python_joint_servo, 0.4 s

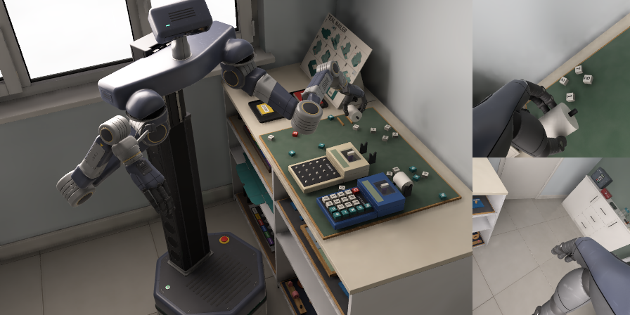R joints 104 69 -36 129 94 -109 15, 276 -364 320, 1 0 -100, 100 1 1, 96, tips 15 -12 123, 21 106 124, 4 106 125, -13 107 122, -28 104 102. L joints 8 72 92 100 -43 -67 -53, 324 604 125, 0 1 -100, -48 -87 -1, 42, tips 15 -16 124, 24 -73 125, 6 -73 125, -10 -40 59, -21 -40 54. Torso joints 591. Base. Camera 1314 -1035 1406, -56 55 -62, 73 68 -7
right.servo_j([1.815, 1.202, -0.636, 2.259, 1.646, -1.894, 0.259])
right.gripper.move(0.096)
right.move_thumb(0.015, -0.012, 0.123)
right.move_index(0.021, 0.106, 0.124)
right.move_middle(0.004, 0.106, 0.125)
right.move_ring(-0.013, 0.107, 0.122)
right.move_little(-0.028, 0.104, 0.102)
left.servo_j([0.148, 1.252, 1.601, 1.739, -0.744, -1.166, -0.923])
left.gripper.move(0.042)
left.move_thumb(0.015, -0.016, 0.124)
left.move_index(0.024, -0.073, 0.125)
left.move_middle(0.006, -0.073, 0.125)
left.move_ring(-0.010, -0.040, 0.059)
left.move_little(-0.021, -0.040, 0.054)
torso.move(0.591)
base.move(0.000, 0.000, 0.000)

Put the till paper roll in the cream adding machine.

right.servo_j([1.818, 1.196, -0.638, 2.261, 1.644, -1.894, 0.255])
left.servo_j([-0.117, 1.299, 1.598, 1.756, -0.911, -1.061, -0.663])
left.gripper.move(0.027)
left.move_thumb(0.016, -0.033, 0.121)
left.move_index(0.023, -0.066, 0.123)
left.move_middle(0.006, -0.064, 0.122)
left.move_ring(-0.010, -0.041, 0.057)
left.move_little(-0.021, -0.041, 0.052)
torso.move(0.592)
